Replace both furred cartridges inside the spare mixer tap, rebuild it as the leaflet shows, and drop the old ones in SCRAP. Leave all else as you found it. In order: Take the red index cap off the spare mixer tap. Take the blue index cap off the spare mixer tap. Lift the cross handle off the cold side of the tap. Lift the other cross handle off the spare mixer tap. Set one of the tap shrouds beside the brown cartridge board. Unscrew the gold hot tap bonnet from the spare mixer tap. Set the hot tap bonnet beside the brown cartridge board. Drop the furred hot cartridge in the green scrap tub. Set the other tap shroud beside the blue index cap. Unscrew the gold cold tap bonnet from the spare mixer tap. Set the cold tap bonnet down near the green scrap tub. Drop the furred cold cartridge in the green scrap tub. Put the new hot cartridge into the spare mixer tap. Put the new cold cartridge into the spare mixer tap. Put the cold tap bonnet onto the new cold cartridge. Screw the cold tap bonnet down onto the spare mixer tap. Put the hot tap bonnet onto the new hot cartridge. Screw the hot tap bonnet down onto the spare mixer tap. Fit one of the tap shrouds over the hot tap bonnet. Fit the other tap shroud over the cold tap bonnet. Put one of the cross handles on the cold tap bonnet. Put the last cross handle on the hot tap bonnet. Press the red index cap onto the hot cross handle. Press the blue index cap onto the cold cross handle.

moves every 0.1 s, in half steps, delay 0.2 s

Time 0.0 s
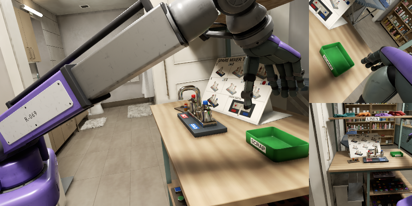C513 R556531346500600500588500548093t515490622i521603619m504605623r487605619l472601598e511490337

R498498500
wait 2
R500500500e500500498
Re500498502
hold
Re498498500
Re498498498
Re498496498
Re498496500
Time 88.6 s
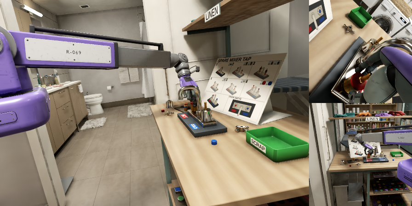C513 R541560466501600501505501400034t515522622i524572623m506571623r491531578l482532570e513506477

R500496498498552502500t500499500i500496500
Rt501504499i499499500m500495498
Rt502512497i499496499m499490497r500499496l501500498
Rt502517495i499495499m499489497l502499496
Ri499494499r500499496
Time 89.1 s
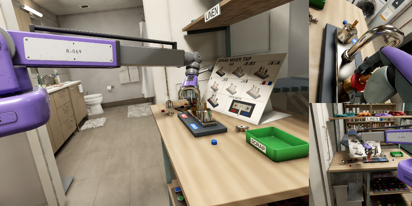C513 R541560466500600500454500411029t515524622i524568623m506568623r491531578l482532570e530506478

R500496498r500499496l502499496
R500496498500494500500i499494499r500499496l501499496
R500496498500456500500r500499496l501499496
R498496498502414500500r500499496l501499496
R498496498502388500500t500515496r500499496l501500497
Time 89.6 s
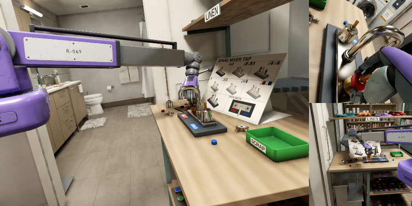C513 R541560466500600500457500410028t515525622i523568623m506568623r492530572l483531563e530506478

R500496498500382498500t500517495i499492498m500489496r500499496l501500497
R500496498500380498500t500519494i499491498m500488496r500499496
R500496498500380498500t500521493i499490498m500487495r500500496l500501498
R498496498502380498500i499491498r500500496
R498496498502380498500l500501499
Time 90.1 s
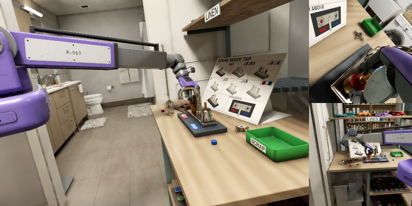C513 R541560466499600500555500416027t516525622i523568623m505567623r492528567l484530558e504506471

R498496498502380500500t500521493r500500497
R498496498502380500500
R498496498502382500500
R498496498502386498500
R498496498504390497500
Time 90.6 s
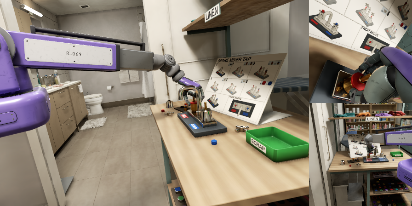C513 R541560466499600499600501491027t515526622i523568623m505568623r492528564l483531556e493505453

R497496496504390499500
R497496496502388502500
R498496498502384502500
R498496498504382501500
R500496498504380501500
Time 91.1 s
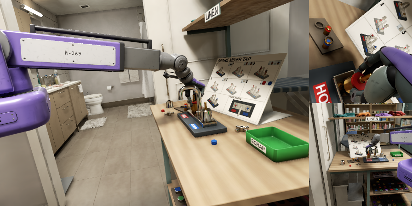C513 R541560466500600498559501581027t514526622i523568623m505568624r492528564l483531556e505505432

R500496498502380502500
R500496498500380502500
R498496498500380502500
R498496498500380502500
R498496498500382502500
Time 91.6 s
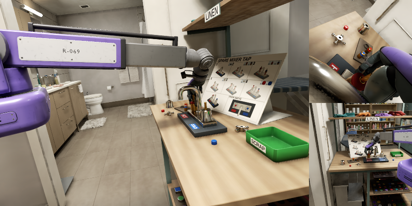C513 R541560466501600500472501596027t514526622i523568623m505568623r492528564l483531556e526505431

R500496498498382502500t501518494m500487495
R500496498498382502500t500509498i500496499m500494498r500500499
R500496498498382500500t500501500i500501500m500501500r500500501
R500496498498414500500t501500500r499500500
R498496500498456500500t500500499i500501500m500501500r500500499
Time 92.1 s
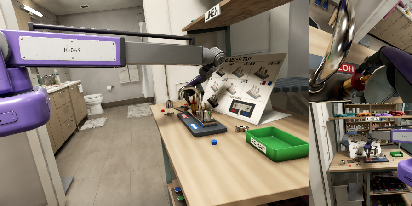C513 R541560466500600500404500529028t514525622i524568623m505568623r492528564l483531556e545506448

Rt500500499i500501500m500501500r500500499
Rt499499500i500502500m500502500
Rt500495500i500506500m500506500r500500502l500500502
Rt500492500i500508500m500509499r500500505l500499505
Rt501495500m501507499r499502508l499500506
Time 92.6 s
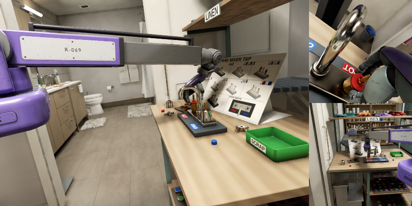C513 R541559466500600500400500500035t514522622i524572623m505572624r492528565l483531557e546506459

R499500496500502500500i500503500r499502507l499501510
R499500496500532500500m501500500r500501505
R500498498500574500500r500501503l500501507
R500496498502606500500r500501503
R500496498502618500500
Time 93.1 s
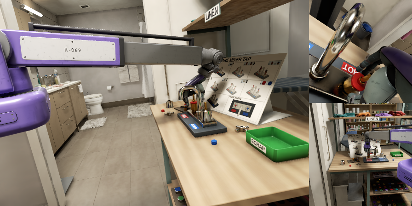C513 R541560466500600499402500521046t515517622i524578623m506578623r492530575l482532568e546506453

R498496498502620500500r500501502l500501502
R498498498502620500500
R498498498502620500500
R497496496502622498500
R497496496502620498500
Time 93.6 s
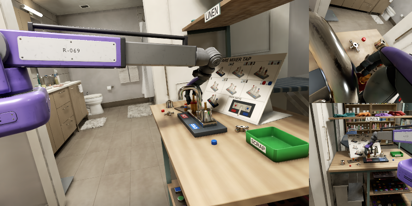C513 R541560466499600499464501593046t515517622i524578623m506578623r492532578l482532570e532506433

R498496498502620498500
R498498500502620498500
R498498498500620498500
R498496498499616496500
R500494500499612496500
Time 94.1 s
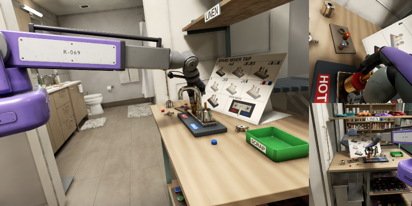C513 R541560466498600499559502581046t515517622i524578623m506578623r492532578l482532570e506505431

R498496502499610496500
R500496500499614496500
R500496500499614496500
R502496500499618496500
R500496500498620498500
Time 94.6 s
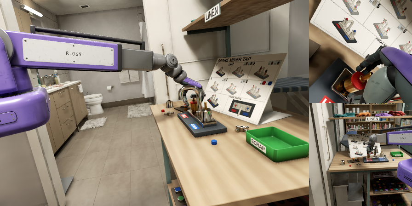C513 R541560466499600501600501500046t515517622i524578623m506578623r492532578l482532570e493505448

R500496500498620498500
R500496500498620500500t500503500i500497500m500497500
R502498498498620500500t500504500i500495500m500495500
R500498498498620500500t500504500m500495500
R500498500498620500500t500504500i500496500m500495500
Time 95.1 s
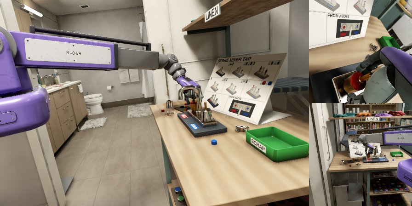C513 R541560466500600501554501416042t515518622i524575623m506575623r492532578l482532570e503505471

R500496500498618502500t500503500i500496500m500495500
R500496498498620502500t500504500m500495500
R499496496498600502500t500504500i500497500m500495500
R500496498498558502500t500504500i500497500m500501500
Rt500499500i500497500m500501500
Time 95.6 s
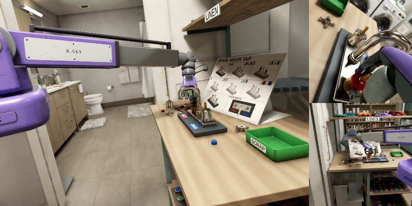C513 R541560466501600500468500405031t515523622i524570623m506569623r492532578l482532570e523506478

R498496498500504502500t501501499i500501500m500498499
R500498498t501509498i499498500m500493499r500499498l501500499
Rt502518495i499494499m499490497r500499496l501499496
R500498498t502519495i499492499m499490497l502499496
Rt502515496i499494499m500492497r500499496l502499496
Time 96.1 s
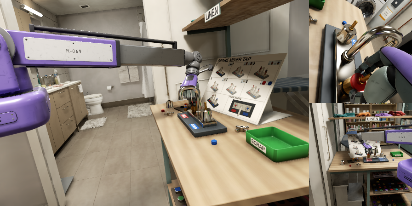C513 R541560466500600499453499412028t515525622i523569623m506568623r492531577l482532569e530506478

R500498498502480500500m500492497r500499496l502499496
R500498498502440500500r500499496l501499496
R498498498500404500500t502515496i500493499m500491497r500499496l501499496
R498496498500386498500t501515496i500493498r500499496l501499496
R500496498500384498500t501517495i500492498m500490497r500499496
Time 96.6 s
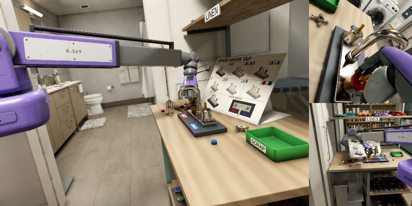C513 R541560466500600500485500401028t515525622i523569623m506567623r492530572l484530562e522506479

R500498498500384500500t500519494i499491498m499489496r500499496l500500498
R500498498500384500500t501520493i499490498r500499496
R500496498502382498500r500499496l500501499
R498496498502384498500l500501499
R498498498502384500500
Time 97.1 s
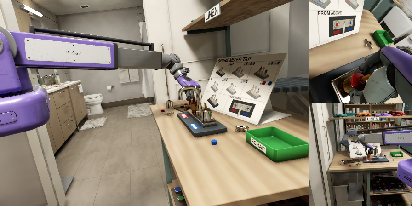C513 R541560466499600499567500425027t515526622i524568623m505567623r492528567l484530558e503505471

R498498498502384500500
R497496496502384500500t500519494r499501498
R497496496504386499500
R499498496504388499500
R499498496502390502500
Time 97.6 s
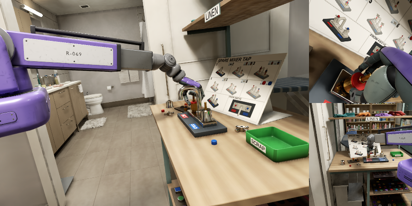C513 R541559466500600499597501524026t515527621i524569623m505568623r492528565l483531557e494505443

R500498498502388502500
R500496498502384502500
R500496498504382501500
R498496498503382504500
R498494498503384504500t499518494i498490498m501488496r500500498l501500500
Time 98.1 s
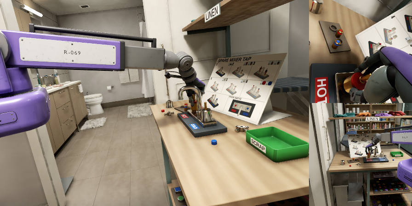C513 R541559466501600499546501589026t515527622i524569623m505568623r492528565l483531557e506505431

R498494498501384504500
R498494498501382504500
R500494498499382504500
R500494498498384502500
R500492498500384502500
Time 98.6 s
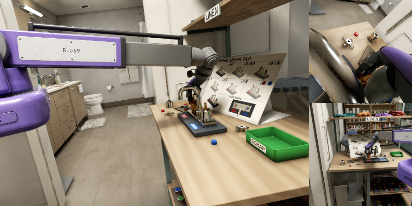C513 R541559466501600500443500582027t514526622i524568623m506568623r492528564l483531556e536505436

R500492498500384502500
R500494500498400502500
R500496500498440500500
hold
hold
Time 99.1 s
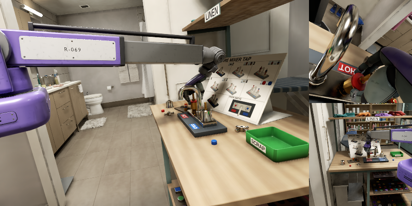C513 R541558466500600500401500513027t513526622i524568623m506568623r492528564l483531556e546505455

hold
R498490498
R498482498t502519494
R498470498
R500464498500506500500
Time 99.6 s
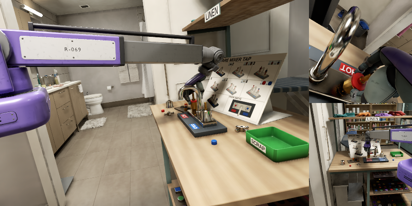C513 R541557466500600500401500512027t513526622i524568623m506568623r492528564l483531556e546504455

R500470498500532500500
R500484498500560500500
R500496498500578500500
R500498498502582500500
R498498498502582500500
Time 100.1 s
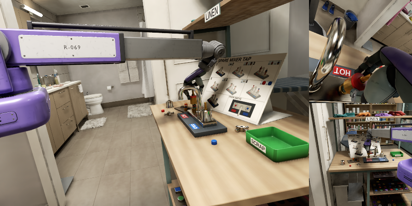C513 R541552466500600499410500543027t514526622i524568623m506568623r492528564l483531556e545499447

R498496498502580500500t503519494m500487495
R498490502502564500500
R499482508502546500500
R499480524502536500500
R498484543500536500500
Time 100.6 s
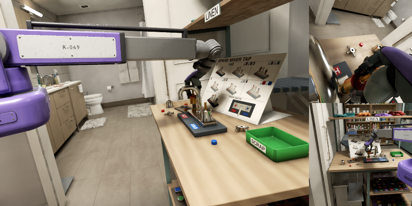C513 R541551467500600500448500585027t515526622i524568623m506567623r492528564l483531556e535498436

R496494561500538498500
R494500575500540498500
R494508590502540500500
R495512600502538500500
R496518607500538500500
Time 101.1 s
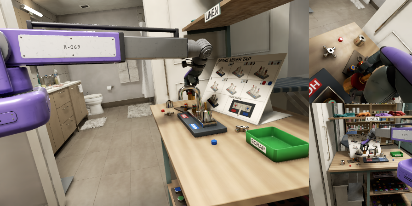C513 R541550483499600500478500597027t515526622i524568623m506567623r492528564l483531556e528497445

R495522610500538498500
R495526612502538498500
R495526610502536498500
R495528610502536498500
R495532610502536498500
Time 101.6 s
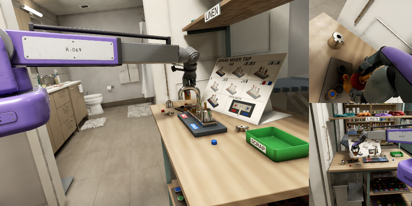C513 R540556509499600499509501600027t515526622i524568623m506567623r492528564l483531556e521503467

R494534604502538498500
R495534598502540498500
R495530583502540498500
R496530573502538500500
R497526553500538500500
